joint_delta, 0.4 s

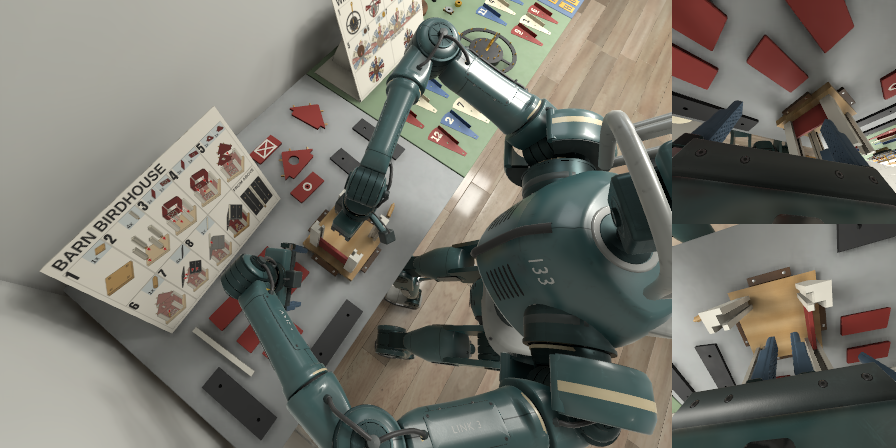R joints 103 22 -106 106 -81 76 -74, 400 -40 112, -1 0 -100, 41 91 0, 20. L joints 97 24 -113 71 -49 78 41, 490 95 90, -35 -29 -89, 12 -96 26, 110. Torso joints 404. Base. Camera 443 249 819, -1 -38 -92, -97 -21 10

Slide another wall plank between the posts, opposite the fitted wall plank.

R501500501500501501500500 L530487474554411446449500 B500500500
